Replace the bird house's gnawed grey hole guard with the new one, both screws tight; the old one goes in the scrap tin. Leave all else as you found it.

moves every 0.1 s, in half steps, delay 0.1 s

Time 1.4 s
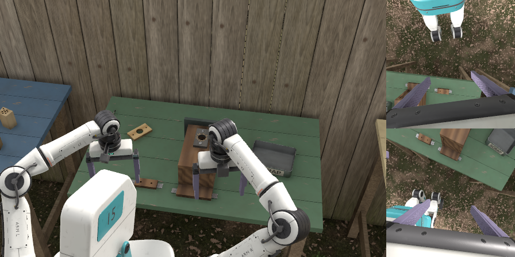C543 R517790482500600500600500510128e555743421 L433805508500600500400500490128e375751463

hold
R500496500 L500496500
R500484500e500484500 L500484500e500484500
R500470500e500468500 L500470500e500468500
R500458500e500458500 L500458500e500460500
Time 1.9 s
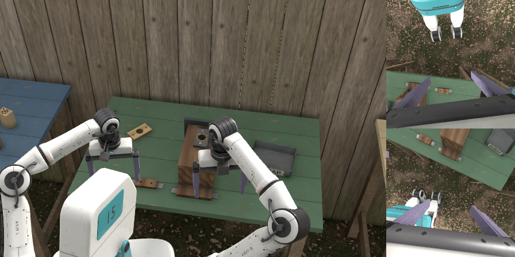C543 R517787483500600500600500510128e555742421 L433802508500600500400500490128e375749463

R500448500e496456501 L500448500e504458499
R500452500e498458501 L500452500e502458499
R500460500e500460500 L500460500e500460500
R500460500e500460500 L500462500e500460500
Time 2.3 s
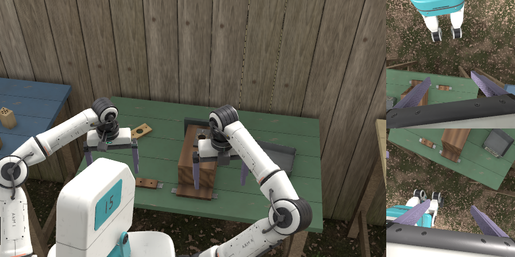C543 R516775482500600500600500510128e554730421 L433791508500600500400500490128e375738463

R500462500e500460500 L500462500e500460500
R500462500e500460500 L500460500e500460500
R500460500e500460500 L500460500e500460500
R500460500e500460500 L500462500e500460500
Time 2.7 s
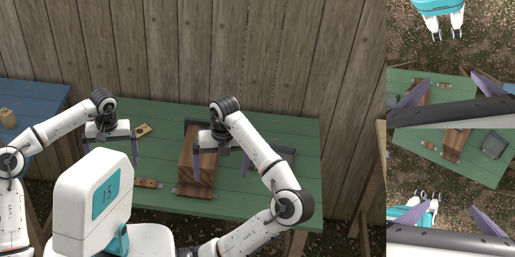C543 R517766483500600500600500510128e554721421 L433782508500600500400500490128e375729463

R500466500e502462499 L500466500e498462501
R500478500e506468498 L500476500e496466501
hold
hold
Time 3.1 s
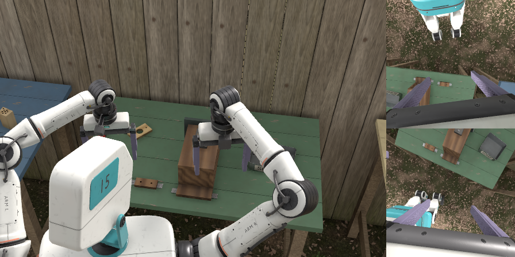C543 R516761482500600500600500510128e555715421 L433777508500600500400500490128e375722463

hold
hold
hold
R500498500
R502498499
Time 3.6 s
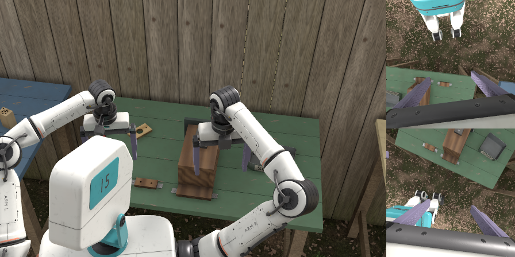C543 R517761482500600500600500510128e555715421 L433777508500600500400500490128e375722463

R503500497501502502500
R506500494501506502500
R510500492499510504500
R513500489500512506500
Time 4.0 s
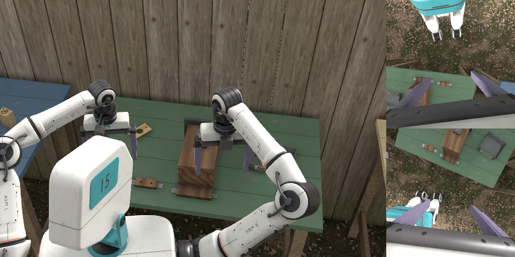C543 R518761481498600500600502505128e556716420 L433777508500600500400500490128e375722463

R514500485500512506500e511510477
R515502482500514506500e512510473
R516502480501518508500e515516471
R517504477499520511500e519522470
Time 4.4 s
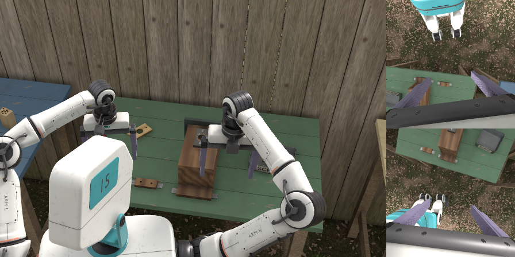C543 R521762478493600501600507496128e559718416 L433777508500600500400500490128e375722463

R517506475498520513500e522528471
R516508473496520514500e524532471
R514510474497522516500e524534471
R512514473495522517500
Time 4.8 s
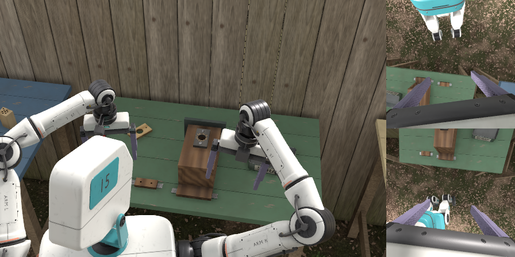C543 R525763472481598502596519477128e565727407 L433777508500600500400500490128e374722463

R508516470493522517500
R503516472492520520500
R499518473492518520500
R495520472490518520500e524554485
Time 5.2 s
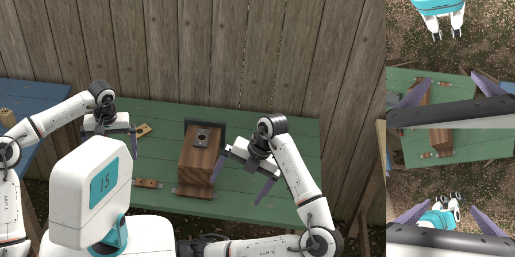C543 R526767466467594501587531462128e571738402 L433777508500600500400500490128e374722463

R488520472488516521500e526560491
R485520476488512521500e525562500
R480522479486512520500e523562507
R478522484481514519500e520560516
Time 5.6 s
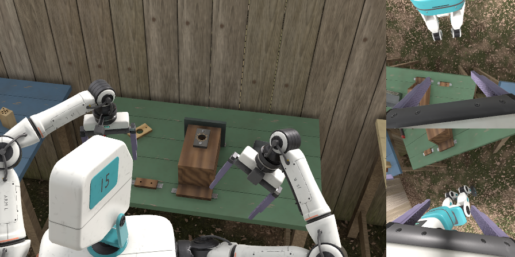C543 R522772460451587497576541449128e577752401 L433777508500600500400500490128e374722463

R477520493477516519500e521560529
R474518505472522518500e519560542
R472518522467530514500e517558560
R469520538458536508500e512546572
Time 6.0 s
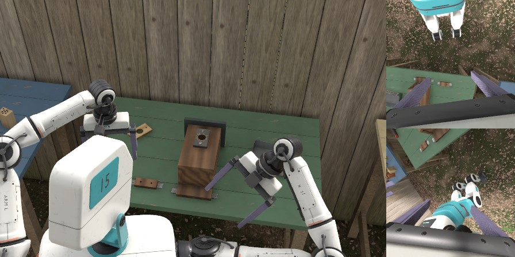C543 R516776461439578490559537429128e581765410 L433777508500600500400500490128e374722463

R468520549454540503500e507534576
R466520554453544497500e502524578 L500500500
R462518555453544493500
R461520554455544486500e487508579
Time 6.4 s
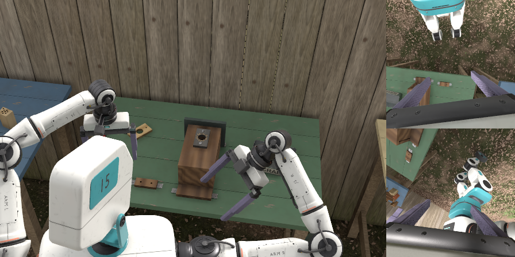C543 R509781473435574482533506406128e581770428 L433777508500600500400500490128e375722463

R459520552456544482500e485494573 Le498498501
R459520552459544478500e481482568
R459520552459548472500e476474570
R461522547462548471500e473466562
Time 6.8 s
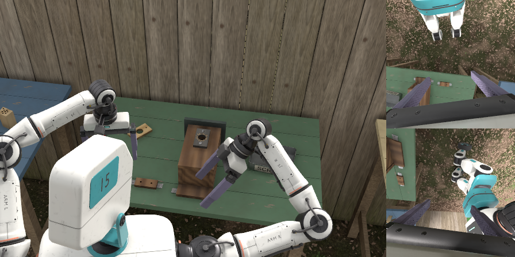C543 R500785484442578477498471404128e576767444 L433777508500600500400500490128e374722463

R466520543468548469500e473464552
R472520541474548467500e470458548
R476520542477548465500e470456542
R484518539482550466500e468454536
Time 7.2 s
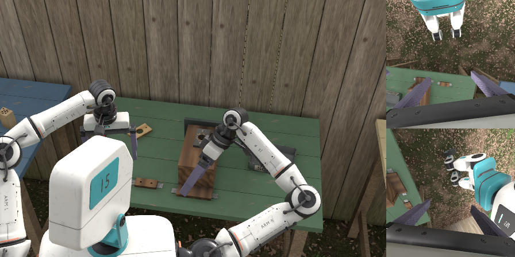C543 R493790494455587478456457421128e570758455 L433777508500600500400500490128e375722463

R490516537486550467500e469454528
R494514538491548467500e468452524
R500510538495548468500e470452517
R505506534498546469500e472456512
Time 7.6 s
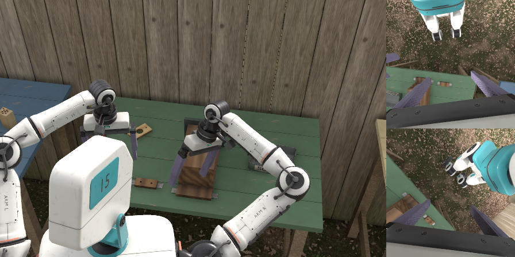C543 R492793502472595484421468448128e563748461 L433777508500600500400500490128e375722463

R509504533501544472500e473456507
R513502531502542476500e473458503
R514498529505538479500e477462500
R515496526506534481500e478466499
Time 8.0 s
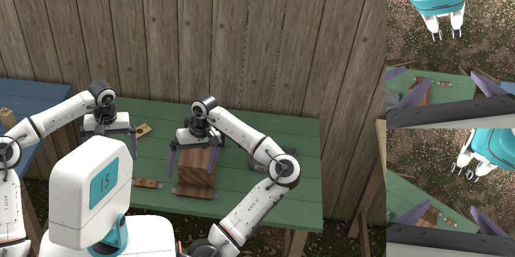C543 R495793509487599492404485476128e557738462 L433777508500600500400500490128e375722463

R514496523505530483500e481472500
R514496521506526485500e483476500
R512496517506522487500e486480496
R510494511506516492500e490484495
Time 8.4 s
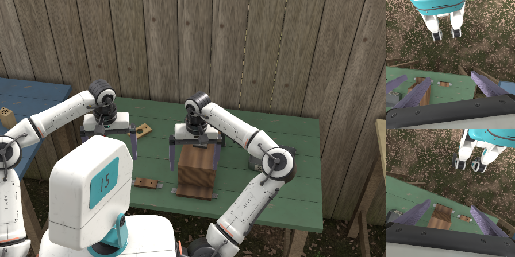C543 R497792513496600497400496495128e553734462 L433777508500600500400500490128e375722463

R509496507504512494500e494488496
R506498504
R503500503501502497500
R501500502
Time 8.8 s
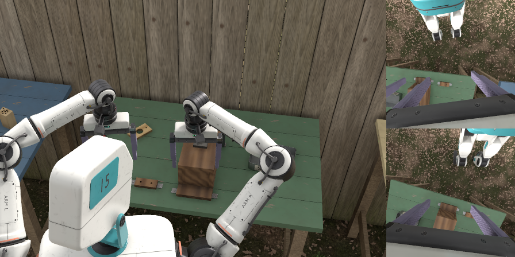C543 R499792515500600500400500503128e552731461 L433777508500600500400500490128e375722463

R500500500500500500500
hold
hold
B500500492
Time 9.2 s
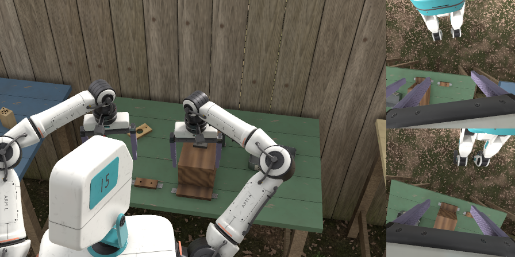C543 R499792515500600500400500503128e552731461 L433777508500600500400500490128e375722463

B500500477
B500500460
R504500499 L504500500 B500500447
B500500440
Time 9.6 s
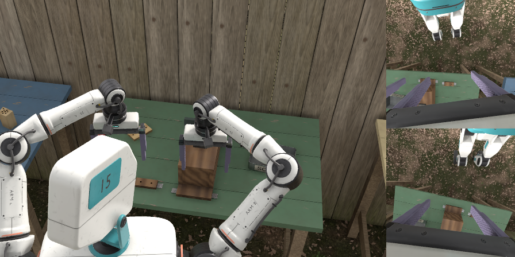C543 R512792508500600500401500514128e558731449 L445777509500600500400500501128e382722471

L502500499 B500500439
B500500446
B500500458
B500500475
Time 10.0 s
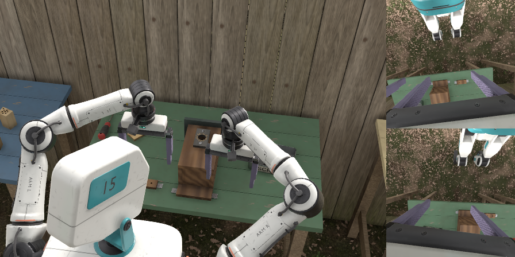C543 R529792495500600500405500530128e565731430 L464777507500600500402500518128e395722480

B502500491
R497500502 L496500501 B509500499
R497500502 B520500498
B531500494
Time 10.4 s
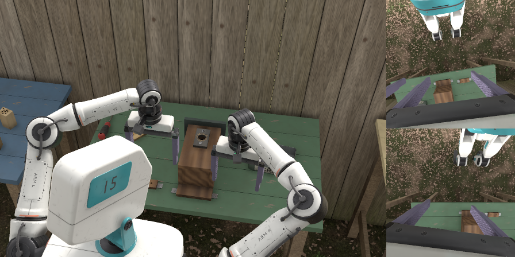C543 R531791497500600501405500532128e566731432 L466776511500600500402500520128e397722485

B542500490
B550499488
B557499488
B561499487
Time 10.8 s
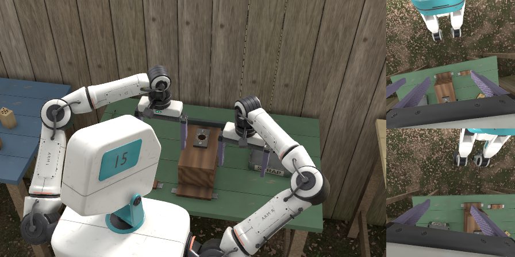C543 R539792516500600500406500535128e572731448 L475777531500600500403500523128e404722507

B564499486
B563499486
B561500487
B557500488
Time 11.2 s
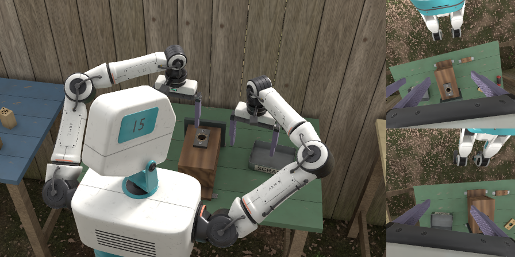C543 R550792539500600500408500539128e579731471 L486777557500600500404500527128e415722537

B550499489
B542499490
B532500492
B522500495
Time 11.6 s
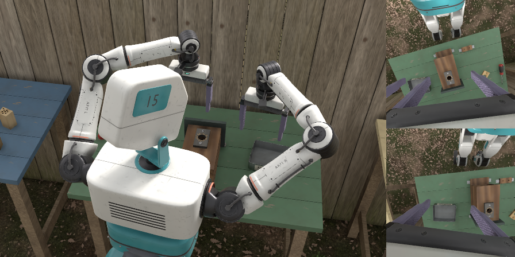C543 R558792554500600500409500541128e585731483 L495777574500600500405500530128e422722553

B510500498
hold
hold
hold
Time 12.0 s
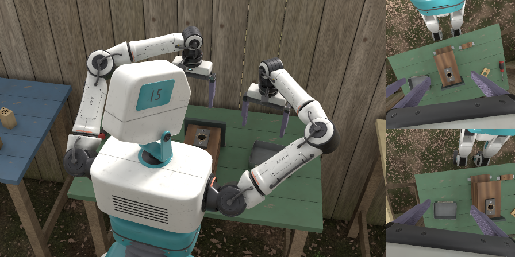C543 R559792557500600500409500542128e586731487 L496777577500600500405500530128e424722559

hold
hold
hold
hold
E509512
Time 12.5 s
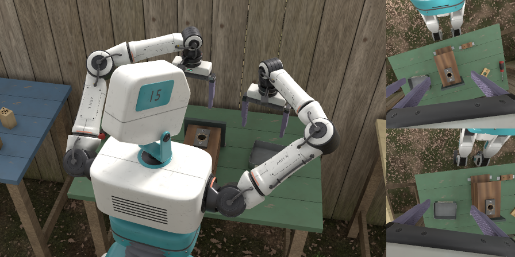C543 R559792557500600500409500542128e586731487 L496777577500600500405500530128e424722559

E527539
E550572
E568598
E575608
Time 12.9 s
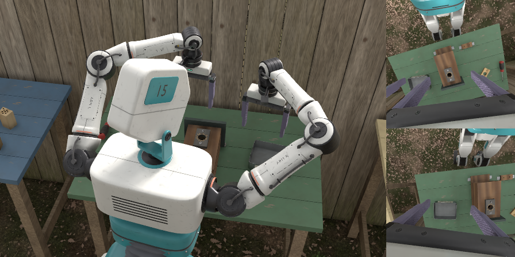C543 R559792557500600500409500542128e586731487 L496777577500600500405500530128e424722559

E569598
E549569
hold
hold
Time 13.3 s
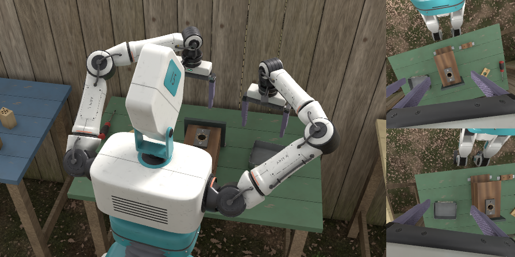C543 R559792557500600500409500542128e586731487 L496777577500600500405500530128e424722559

hold
hold
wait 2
R502500499500500500460 L500500500500500500460
R506494498500500500460 L500500500500500500460
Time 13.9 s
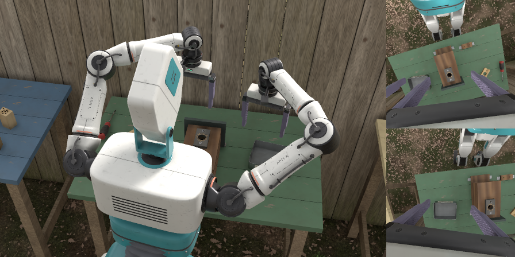C543 R559792557500600500409500542128e586731487 L496777577500600500405500530128e424722559

R513486496500500500460 L500500500500500500460
R523474493500500500460
R530468490500500500460 L500500500500492500460
R527474492500500500476 L500500500500456500460
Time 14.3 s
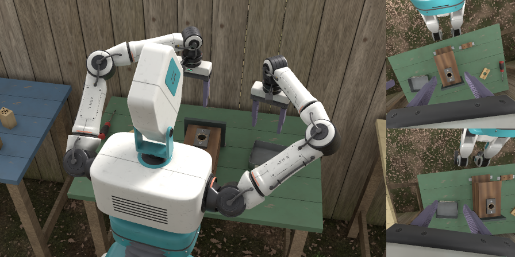C543 R564787556500600500409500542060e587731485 L496777577500600500404500528088e424722559

R517482495 L500500500500420500460
R508490498 L500500500500402500474e503478478
L500500500500398500500
L500500500500398500500
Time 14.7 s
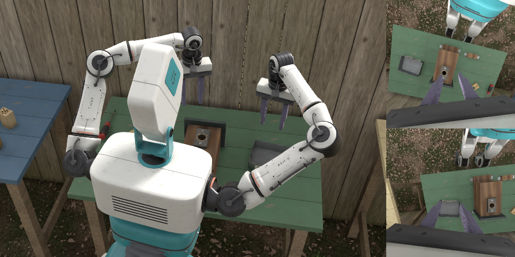C543 R566784555500600500409500542056e587731484 L496777577500600500408500460048e425718555

L500500500500398500500
L500500500500398500500e506478473
L498500501502404499500
L490508507502436499500
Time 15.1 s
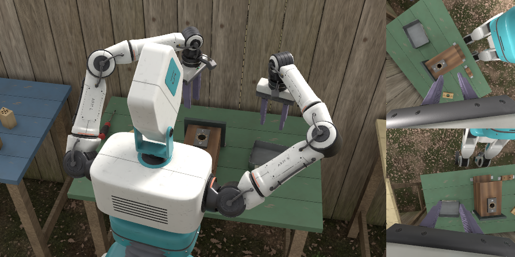C543 R566784555500600500409500542056e587731484 L496777577500600500461500408045e426714550

L478518517500470500500
L458534532500478500500
L442548543502472499500e451500511
L432554549504466499500e441508519
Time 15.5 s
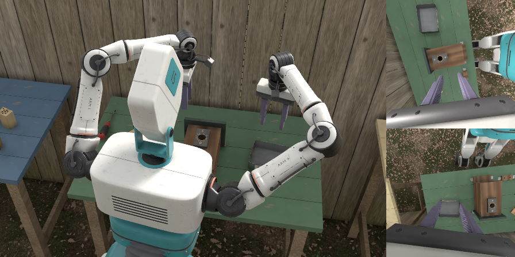C543 R566784555500600500409500542056e587731484 L487784584500600501484501401045e419714552

L430554552504464499500e436522529
L428558552502464499500e436532537
L428558552502464499500e436538537
L430558552503464497500e437542533
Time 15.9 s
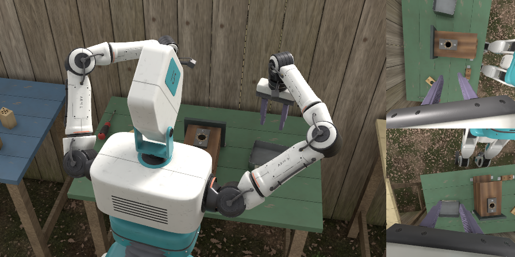C543 R566784555500600500409500542056e587731484 L472797595500600503512503401045e405721559

L431556553503464497500e440546530
L430556552502466499500e441550527
L430558552502466499500e445552524
L429558554504464499500e445556519
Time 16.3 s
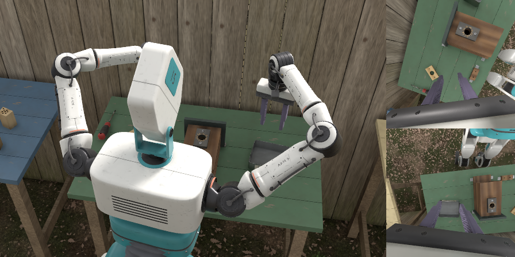C543 R566784555500600500409500542056e587731484 L458808605501600504535504406045e394729564

L429556554503464497500e450552514
L430556552501464497500e453552511
L430556552502464499500e460546506
L430558552504464499500e464548505
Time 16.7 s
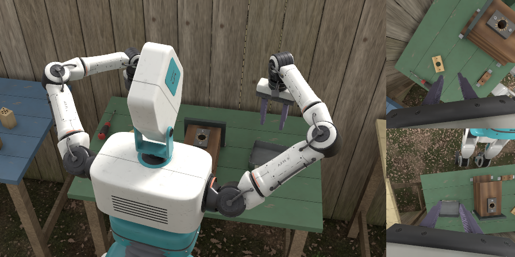C543 R566784555500600500409500542056e587731484 L440822618502600506563504422045e381743568

L428558552503464497500e465548503
L428558552503464497500
L430556552503464497500
L431556553503464497500
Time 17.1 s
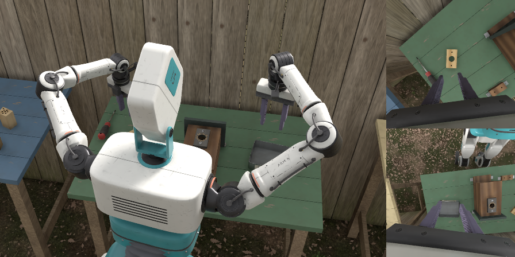C543 R566784555500600500409500542056e587731484 L426834629502600508580504440045e376751568

L429558554503464495500e485548505
L430558552503464495500e489548506
L432558551503466497500
L442554543503472497500
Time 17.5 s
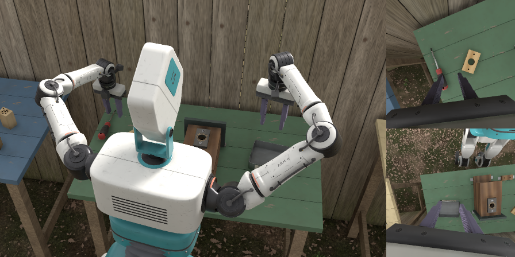C543 R566784555500600500409500542056e587731484 L409848642503599510595501467045e374762570

L455550535502478499500
L473538521502486499500
L488524510502494499500
L497510503
